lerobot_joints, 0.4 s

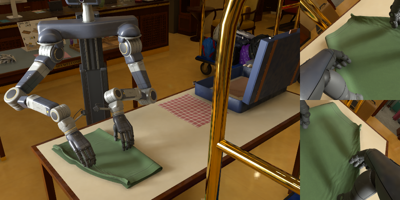R joints 42 56 -88 84 53 -51 12, 543 -87 29, -5 8 -100, 84 54 0, 79, tips 15 0 124, 21 94 125, 4 94 126, -13 95 122, -28 96 107. L joints 32 21 -73 104 -11 -88 64, 461 78 29, 3 -8 -100, -94 -33 0, 80, tips 15 1 124, 21 -94 125, 4 -94 125, -13 -94 122, -28 -96 107. Torso joints 582. Base. Camera 1728 -45 866, -88 19 -43, 22 97 -2
{"right_j1.pos": 41.8, "right_j2.pos": 55.7, "right_j3.pos": -88.1, "right_j4.pos": 83.9, "right_j5.pos": 53.5, "right_j6.pos": -50.7, "right_j7.pos": 11.9, "right_grip.pos": 83, "right_thumb_x.pos": 14.7, "right_thumb_y.pos": -0.4, "right_thumb_z.pos": 124.3, "right_index_x.pos": 21.1, "right_index_y.pos": 94.0, "right_index_z.pos": 125.4, "right_middle_x.pos": 3.8, "right_middle_y.pos": 94.0, "right_middle_z.pos": 125.6, "right_ring_x.pos": -12.6, "right_ring_y.pos": 94.9, "right_ring_z.pos": 121.6, "right_little_x.pos": -27.6, "right_little_y.pos": 96.0, "right_little_z.pos": 106.6, "left_j1.pos": 31.9, "left_j2.pos": 21.1, "left_j3.pos": -73.2, "left_j4.pos": 103.6, "left_j5.pos": -10.5, "left_j6.pos": -88.1, "left_j7.pos": 63.5, "left_grip.pos": 83, "left_thumb_x.pos": 15.0, "left_thumb_y.pos": 0.7, "left_thumb_z.pos": 124.1, "left_index_x.pos": 21.2, "left_index_y.pos": -94.3, "left_index_z.pos": 125.3, "left_middle_x.pos": 4.1, "left_middle_y.pos": -94.2, "left_middle_z.pos": 125.2, "left_ring_x.pos": -12.6, "left_ring_y.pos": -94.3, "left_ring_z.pos": 121.9, "left_little_x.pos": -27.8, "left_little_y.pos": -95.9, "left_little_z.pos": 106.7, "t1.pos": 582.5, "forward.pos": 0.0, "left.pos": 0.0, "turn_left.pos": 0.0}

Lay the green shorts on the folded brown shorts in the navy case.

{"right_j1.pos": 42.0, "right_j2.pos": 55.0, "right_j3.pos": -88.5, "right_j4.pos": 83.6, "right_j5.pos": 53.0, "right_j6.pos": -50.1, "right_j7.pos": 11.7, "right_grip.pos": 83, "right_thumb_x.pos": 14.8, "right_thumb_y.pos": -0.3, "right_thumb_z.pos": 124.3, "right_index_x.pos": 21.0, "right_index_y.pos": 94.0, "right_index_z.pos": 125.4, "right_middle_x.pos": 3.9, "right_middle_y.pos": 94.0, "right_middle_z.pos": 125.7, "right_ring_x.pos": -12.6, "right_ring_y.pos": 95.1, "right_ring_z.pos": 121.6, "right_little_x.pos": -27.5, "right_little_y.pos": 95.4, "right_little_z.pos": 106.5, "left_j1.pos": 32.2, "left_j2.pos": 20.8, "left_j3.pos": -73.4, "left_j4.pos": 103.2, "left_j5.pos": -10.8, "left_j6.pos": -87.5, "left_j7.pos": 63.5, "left_grip.pos": 83, "left_thumb_x.pos": 15.1, "left_thumb_y.pos": 0.6, "left_thumb_z.pos": 124.2, "left_index_x.pos": 21.2, "left_index_y.pos": -94.5, "left_index_z.pos": 125.3, "left_middle_x.pos": 4.2, "left_middle_y.pos": -94.4, "left_middle_z.pos": 125.2, "left_ring_x.pos": -12.6, "left_ring_y.pos": -94.4, "left_ring_z.pos": 121.9, "left_little_x.pos": -27.8, "left_little_y.pos": -96.1, "left_little_z.pos": 106.8, "t1.pos": 582.5, "forward.pos": 0.1, "left.pos": 0.0, "turn_left.pos": 0.0}
